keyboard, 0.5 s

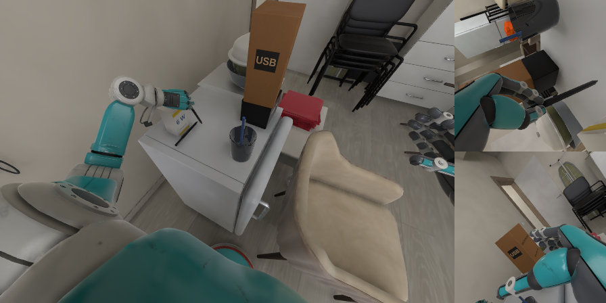R 215 124 109, -76 -16 63, 64 -10 76, 63, tips 10 -8 81, 14 69 82, 3 70 83, -8 70 80, -19 69 68. L -119 289 383, 18 61 77, -97 0 23, 1, tips 10 -24 82, 15 -33 82, 3 -37 84, -6 -27 40, -14 -27 36. Camera 427, 0 81 58, 100 0 0

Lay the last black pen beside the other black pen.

L> a7 f17 w12 x1
